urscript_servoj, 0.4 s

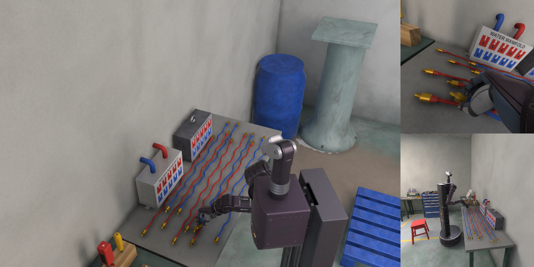R joints -36 10 19 128 5 -54 51, 287 -301 51, 27 21 -94, 65 -76 2, 12, tips 12 25 105, 20 51 106, 5 49 105, -8 34 48, -18 33 44. Torso joints 790. Base. Camera 368 852 1508, -6 -78 -62, -99 10 -3
servoj([-0.6365, 0.1685, 0.3288, 2.2266, 0.0810, -0.9448, 0.8966])
rq_move(217)
set_thumb([0.012, 0.025, 0.105])
set_index([0.020, 0.051, 0.106])
set_middle([0.005, 0.049, 0.105])
set_ring([-0.008, 0.034, 0.048])
set_little([-0.018, 0.033, 0.044])
set_torso([0.790])
set_base([0.000, 0.000, 0.0000])

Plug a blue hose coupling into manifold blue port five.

servoj([-0.4609, 0.2296, 0.3656, 2.1564, -0.0073, -1.1796, 1.1793])
rq_move(254)
set_thumb([0.016, 0.044, 0.098])
set_index([0.018, 0.040, 0.101])
set_middle([0.004, 0.041, 0.101])
set_little([-0.018, 0.035, 0.043])
